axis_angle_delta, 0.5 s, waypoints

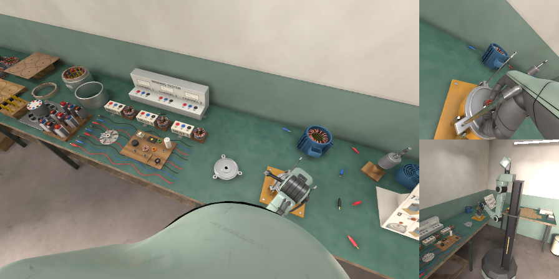R 510 -201 58, 3 -1 -100, 87 -50 3, 14, tips 23 33 128, 23 79 130, 8 54 76, -14 52 68. Base. Head 19 54. Camera 98 24 848, 55 19 -81, 33 -94 0

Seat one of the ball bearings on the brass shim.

position: 0.0 0.0 1.0; rotation: -0.58 -0.81 -0.06 0.1; gripper: 1.8; thumb: 0.0 -0.4 0.0; index: 0.0 0.3 0.0; middle: 0.0 -0.1 0.1; ring: 0.0 -0.1 0.0
base: 0.0 0.0 0.0
head: -0.2 0.0
